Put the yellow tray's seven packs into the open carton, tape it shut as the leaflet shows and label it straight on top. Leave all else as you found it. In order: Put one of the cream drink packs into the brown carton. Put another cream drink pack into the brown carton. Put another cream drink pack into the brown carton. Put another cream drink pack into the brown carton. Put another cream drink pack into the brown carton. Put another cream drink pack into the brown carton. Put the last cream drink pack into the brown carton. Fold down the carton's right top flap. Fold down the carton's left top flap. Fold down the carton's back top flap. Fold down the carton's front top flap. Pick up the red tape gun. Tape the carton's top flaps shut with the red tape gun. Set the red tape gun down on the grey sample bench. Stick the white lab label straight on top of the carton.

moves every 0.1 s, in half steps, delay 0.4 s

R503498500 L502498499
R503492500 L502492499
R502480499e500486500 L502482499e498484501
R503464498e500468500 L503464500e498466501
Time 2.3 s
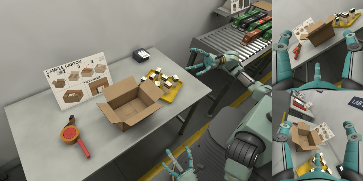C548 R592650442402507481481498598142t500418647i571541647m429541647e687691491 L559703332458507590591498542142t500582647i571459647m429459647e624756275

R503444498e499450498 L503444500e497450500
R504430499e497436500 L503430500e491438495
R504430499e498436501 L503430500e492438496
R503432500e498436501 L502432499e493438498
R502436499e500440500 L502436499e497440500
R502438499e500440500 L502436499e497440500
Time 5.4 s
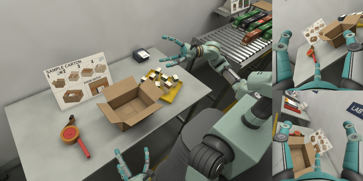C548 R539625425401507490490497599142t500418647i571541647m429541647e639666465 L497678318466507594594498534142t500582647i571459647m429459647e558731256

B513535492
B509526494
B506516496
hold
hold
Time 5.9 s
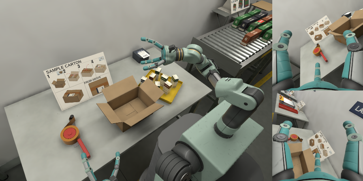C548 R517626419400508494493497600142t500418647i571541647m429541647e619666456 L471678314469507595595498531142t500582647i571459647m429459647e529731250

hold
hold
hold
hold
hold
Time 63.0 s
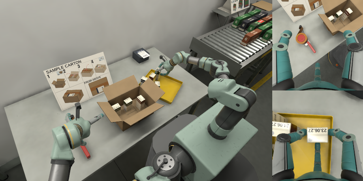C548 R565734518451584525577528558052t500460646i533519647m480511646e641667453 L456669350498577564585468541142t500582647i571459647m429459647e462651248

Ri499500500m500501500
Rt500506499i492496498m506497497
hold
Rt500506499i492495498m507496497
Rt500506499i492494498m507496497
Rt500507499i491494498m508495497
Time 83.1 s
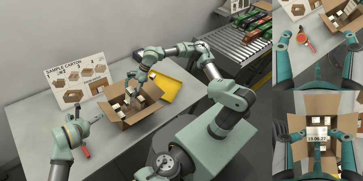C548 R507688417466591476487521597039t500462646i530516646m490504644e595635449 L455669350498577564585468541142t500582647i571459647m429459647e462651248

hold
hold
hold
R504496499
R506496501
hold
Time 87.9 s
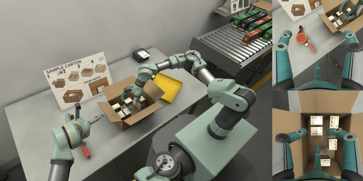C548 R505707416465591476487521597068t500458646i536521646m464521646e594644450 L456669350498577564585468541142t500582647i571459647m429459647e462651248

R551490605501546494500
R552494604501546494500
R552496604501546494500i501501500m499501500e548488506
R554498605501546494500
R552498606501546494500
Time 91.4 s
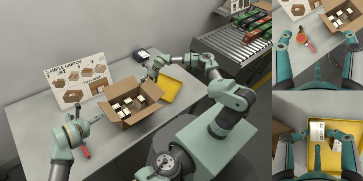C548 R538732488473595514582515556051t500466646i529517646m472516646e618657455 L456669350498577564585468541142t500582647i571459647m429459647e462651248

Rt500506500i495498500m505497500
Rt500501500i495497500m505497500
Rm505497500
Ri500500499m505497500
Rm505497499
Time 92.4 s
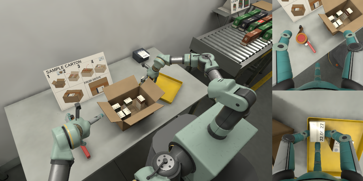C548 R538732488473595514582515556039t500469647i526515646m481511646e618657455 L456669350498577564585468541142t500582647i571459647m429459647e462651248

Rm505497500
hold
Rm505497500
Rm505497500
Rm503499500
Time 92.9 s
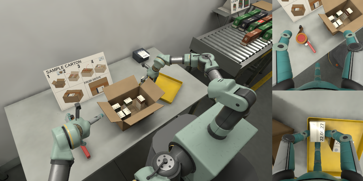C548 R538732488473595514582515556035t500469647i526515646m487507647e618657455 L456669350498577564585468541142t500582647i571459647m429459647e462651248

Rt500507498i495497499m506497496
Rt500510497i491495497m509495494
Ri491495497
Rt500509497i489494496m509494494
Rt500510496i488492495m510493493
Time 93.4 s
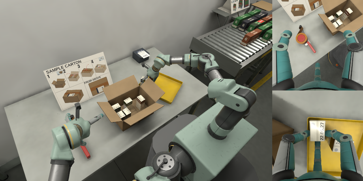C548 R538732488473595514582515556031t500470647i526515646m491505647e618657455 L456669350498577564585468541142t500582647i571459647m429459647e462651248

Rt500511496i487491495m511493493
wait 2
R502480499
R502462499
R503430498
R503402498m509495494
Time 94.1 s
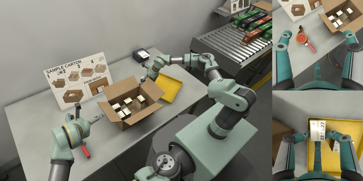C548 R538732488473595514582515556027t500472646i524515646m493504645e618657455 L456669350498577564585468541142t500582647i571459647m429459647e462651248

R503374498500500503500t500512495i486489493m511494493
R504356499t500514495i484488492m512493492
R504346499500496503500t500516494i482487491m514492491
R503344498501492502500
R500348487501484502500i482486491m513493491
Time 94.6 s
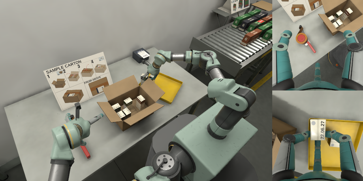C548 R538720488473595514582515556026t500472646i524515646m494504645e620650455 L456669350498577564585468541142t500582647i571459647m429459647e462651247

R495356474501476502500i482486490
R488382451500466503500
R483410432500460503500
R479440418498456501500
R476462410500454503500
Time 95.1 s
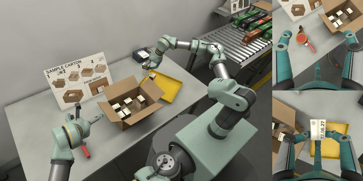C548 R538692487471595512578516561025t500473646i524515646m495504645e622635453 L456669350498577564585468541142t500582647i571459647m429459647e462651247

R475478408500452503500
R474488404500452503500
R474492404500452503500i483485490m512493492
R473494402500452503500
R473496402500454503500
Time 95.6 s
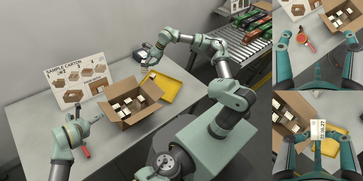C548 R534680472467594504557517580025t500473646i524515646m495504645e621629452 L456669350498577564585468541142t500582647i571459647m429459647e462651248

R473496402500454503500
R473498402500454503500e466496496
R471502401500452503500m512494493e461498495
R472512398500452503500e456504496
R471524394500452503500e452512497
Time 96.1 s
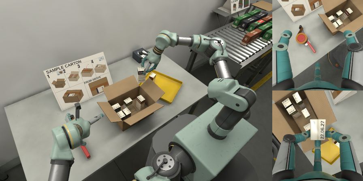C548 R528680454467594493530517594025t500473646i524515646m495504645e618629452 L456669350498577564585468541142t500582647i571459647m429459647e462651248

R470538396500458503500
R474546404500464503500
R480544425498474501500
R487538444498482501500t500516493i483484490m511495493
R494524466
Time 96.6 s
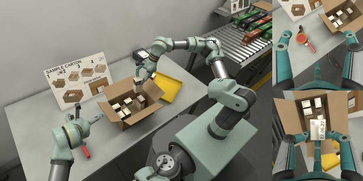C548 R521683434469594484500517599025t500473646i524515646m495504645e610629451 L456669350498577564585468541142t500582647i571459647m429459647e462651248

hold
hold
hold
hold
R503516500
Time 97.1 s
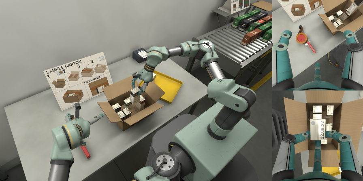C548 R518690423471593479487518598025t500473646i524514646m495504645e604633451 L456669350498577564585468541142t500582647i571459647m429459647e462651248

R503536500
R503568500i482483489m510495494
R503592500498500501500
R503612500
R502622499
R502624499
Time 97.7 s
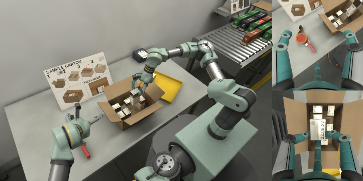C548 R518694423471593479487518598025t500473646i524514646m495504645e604636451 L456669350498577564585468541142t500582647i571459647m429459647e462651248

R502618499
R502602499
R502582499
R503564498
R503550498501498502500t500512495i486488492m507496496
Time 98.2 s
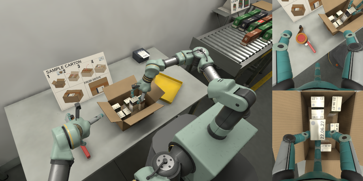C548 R518716423471593479487518597025t500473646i524514646m495504645e602650453 L456669350498577564585468541142t500582647i571459647m429459647e462651248

R504532499t500504499i495495498m502499499
Rt500499500i501500500m499500500
R503504500t500498500i502501500m498501500
Rt500497500i503501500m497502500
Rt500496500i503501500m496503500
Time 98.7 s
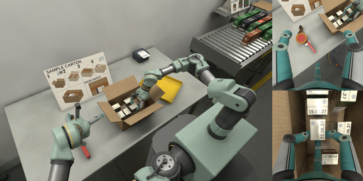C548 R518731423471593479487518597026t500472646i524514646m494504645e601658453 L456669350498577564585468541142t500582647i571459647m429459647e462651248

Rt500492500i508504500m485509501
Rt500496500i506503500m477513500
Rt500499500i503502500m478512500
Rt500503500i498499501m488506501
Rt500502500i497498501m497501501
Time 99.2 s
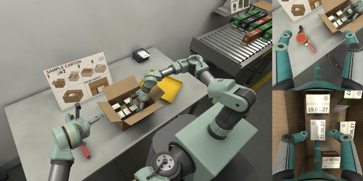C548 R518732423471593479486518597035t500468647i528516646m490506645e601659453 L456669350498577564585468541142t500582647i571459647m429459647e462651248

hold
Ri498499500
hold
hold
R503482500
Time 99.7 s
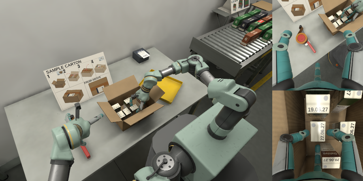C548 R517732423471593479486518597053t500466647i530518647m470518647e601659453 L456669350498577564585468541142t500582647i571459647m429459647e462651248

R503462500
R504432499500502500500
R504406499
R504380499
R505362504
R512358519498508501500
R521366537498518501500t500496500i504502500m497502500
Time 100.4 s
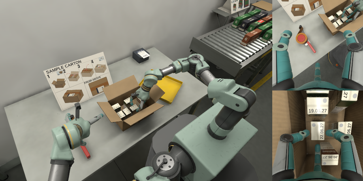C548 R518727423470593479487518598052t500466647i529517647m471517647e602654453 L456669350498577564585468541142t500582647i571459647m429459647e462651248

R533396563498528504500t500487500i511506500m489506500
R542426581499538506500m489506500
R548456592501542507500
R550476598501546507500
R549488599499546508500
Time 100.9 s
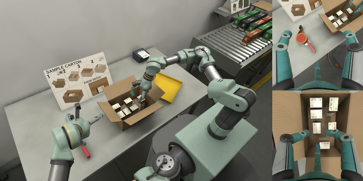C548 R519702427469593480492518598055t500464647i531518647m469518647e608640453 L456669350498577564585468541142t500582647i571459647m429459647e462651248

R549496599499546508500
R549498599499546508500
R550498600501546507500e558508500
R550498600501546507500e554504498
R550498600501546507500
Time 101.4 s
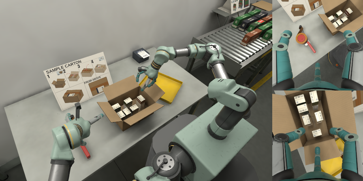C548 R528695446460591491521519596077t500453647i540523647m460523647e622639454 L456669350498577564585468541142t500582647i571459647m429459647e462651248

R550498600502546509500
R549498599502546509500
R549498599501546507500
R549500599501546507500
R549502599501546507500
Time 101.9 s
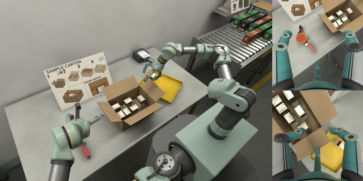C548 R536695464455589502545521587077t500453647i540523647m460523647e634641454 L456669350498577564585468541142t500582647i571459647m429459647e462651248

R549510599501546507500
R546530596501546507500
R544552593501544507500
R536576573501536507500
R526588550501524504500
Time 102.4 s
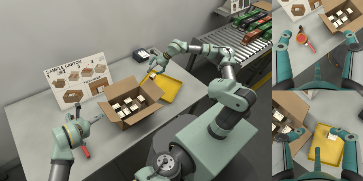C548 R544695483453587516568523570077t500453647i540523647m460523647e640643453 L456669350498577564585468541142t500582647i571459647m429459647e462651248

R516580528
R510564513501506502500
R505540504
hold
R502506499
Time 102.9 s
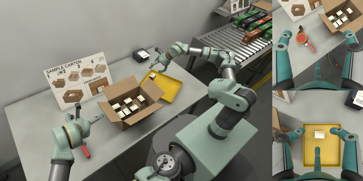C548 R551707498455585527582527551077t500453647i540523647m460523647e642651454 L456669350498577564585468541142t500582647i571459647m429459647e462651248

hold
hold
hold
hold
hold
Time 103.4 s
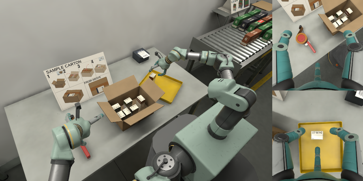C548 R552714500455585528582527550077t500453647i540523647m460523647e642654454 L456669350498577564585468541142t500582647i571459647m429459647e462651248

R500498497
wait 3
R502512499
R503532498
R503558498
R503576498500502500500
R503578498
R502572496i499500500m501500500
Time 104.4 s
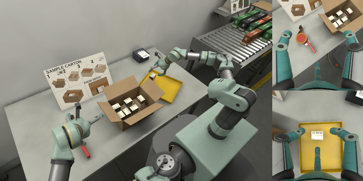C548 R552716500455585528582527550077t500453647i540523647m460523647e642654454 L456669350498577564585468541142t500582647i571459647m429459647e462651248

R502560496t500505499i494496499m506497499
R502548496t500502500i498499500m502499500
R503530498t500507499i492495499m508496499
Rt500500501i502501500m499501500
Ri502501500
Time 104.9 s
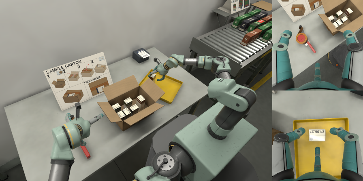C548 R552730499456585529583527549075t500454646i539523647m461523646e640662454 L456669350498577564585468541142t500582647i571459647m429459647e462651248

Rt500503501i497498501m502498501
R502498499t500505500i496498500
Rm504498500
Rt500506500i495497500m505498500
Rt500501500m505498500
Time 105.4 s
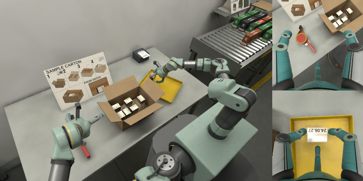C548 R552734499456585529583527549069t500457647i537521647m463521646e640664454 L456669350498577564585468541142t500582647i571459647m429459647e462651248

Ri500499500
Ri501500500m504497500
Rm504497500
Rm504497500
Rm504497500
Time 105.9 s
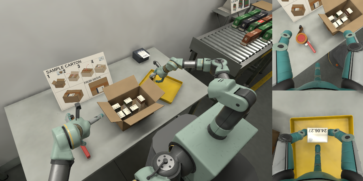C548 R552734499456585529583527549057t500461647i532519647m470518647e640664454 L456669350498577564585468541142t500582647i571459647m429459647e462651248

Rm504497500
Rm505498500
Rm505498500
Rm505498500
Rm504497500
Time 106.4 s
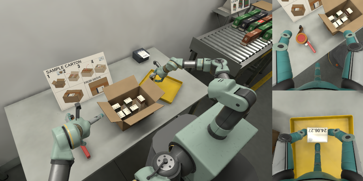C548 R552734499456585529583527549054t500461647i533519647m476514647e640664454 L456669350498577564585468541142t500582647i571459647m429459647e462651248

Rm504497500
Rm504497500
Rm505497500
Rt500504499i495497499m504498498
Rt500511497i487493496m511494494
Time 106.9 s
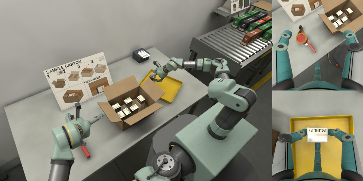C548 R552734499456585529583527549049t500461647i533519647m482510647e640664454 L456669350498577564585468541142t500582647i571459647m429459647e462651248

Rt500517495i480488493m516491490
Rt500518494i479487491m517490489
Ri481486492
Rt500517495
Rm515491491
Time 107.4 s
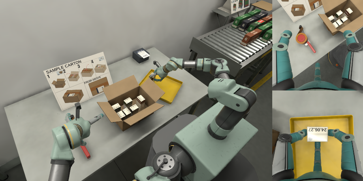C548 R552734499456585529583527549043t500463646i530519646m486508645e640664454 L456669350498577564585468541142t500582647i571459647m429459647e462651248

Ri482485492
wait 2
R502482499
R502462499e501478502
R502432499501500502500i482484492m513492492e504462502
R502406499m510493494
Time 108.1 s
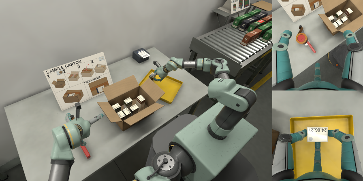C548 R552734499456585529583526549041t500464646i530519646m487507645e640664454 L456669350498577564585468541142t500582647i571459647m429459647e462651248

R503378498
R503360498i483483492
R503350498
R502346496500502500500i483482492
R497346490499504498500
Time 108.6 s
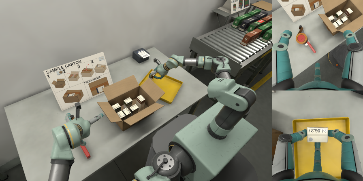C548 R552724499455585529583527549040t500464646i530519646m489506644e641657454 L456669350498577564585468541142t500582647i571459647m429459647e462650247

R488350479498506497500
R469368453496512495500t500518494i483481491m509494495
R450394425495516494500
R431428401494520492500
R419454386491522492500e412442495
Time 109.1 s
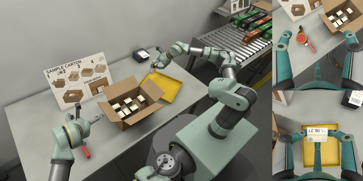C548 R552697499456585529583526548040t500464646i530518646m490506644e642644453 L456669350498577564585468541142t500582647i571459647m429459647e462650247

R414476379491524492500t500517495i483481492m508495496e400446492
R412488376491524492500e390454489
R412494376491524492500
R412498376491524492500
R413510378491522492500i483481490m506495496
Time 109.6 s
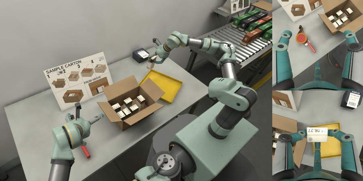C548 R541681484463588530589524538039t500464646i530518646m490506644e630631452 L456669350498577564585468541142t500582647i571459647m429459647e462651247

R417524382494520492500
R426540395495516494500
R439548411496514495500i483481491m505496497
R456546433
R470538452497506500500
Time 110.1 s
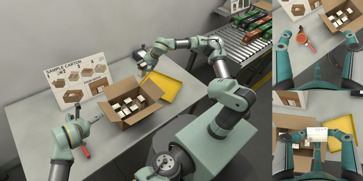C548 R524681461473592530595521522040t500463646i531517646m490505644e608625449 L456669350498577564585468541142t500582647i571459647m429459647e462651248

R485524471
Rt500518494i484480491m504497498
hold
hold
hold
